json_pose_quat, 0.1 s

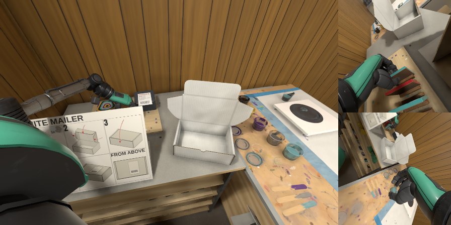R 384 -318 293, 24 -8 -97, 35 94 1, 25, tips 15 27 124, 21 67 125, 4 66 125, -13 67 122, -27 69 109. L 463 498 92, -1 0 -100, -64 77 1, 14, tips 15 -32 124, 21 -60 126, 4 -62 125, -12 -62 122, -28 -63 109. Base. Head 29 40. Camera 92 41 602, 64 37 -67, 48 -88 -2
{"right": {"position": [0.384, -0.318, 0.293], "rotation": [0.126, 0.178, 0.976, -0.017], "gripper": 0.025, "thumb": [0.015, 0.027, 0.124], "index": [0.021, 0.067, 0.125], "middle": [0.004, 0.066, 0.125], "ring": [-0.013, 0.067, 0.122], "little": [-0.027, 0.069, 0.109]}, "left": {"position": [0.463, 0.498, 0.092], "rotation": [0.006, 0.341, -0.940, -0.002], "gripper": 0.014, "thumb": [0.015, -0.032, 0.124], "index": [0.021, -0.060, 0.126], "middle": [0.004, -0.062, 0.125], "ring": [-0.012, -0.062, 0.122], "little": [-0.028, -0.063, 0.109]}, "base": [0.000, 0.000, 0.000], "head": [0.504, 0.702]}

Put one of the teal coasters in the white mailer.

{"right": {"index": [0.022, 0.068, 0.125]}, "left": {"gripper": 0.006, "thumb": [0.015, -0.036, 0.124], "index": [0.021, -0.054, 0.125], "middle": [0.004, -0.057, 0.125], "ring": [-0.012, -0.057, 0.122], "little": [-0.028, -0.059, 0.109]}}
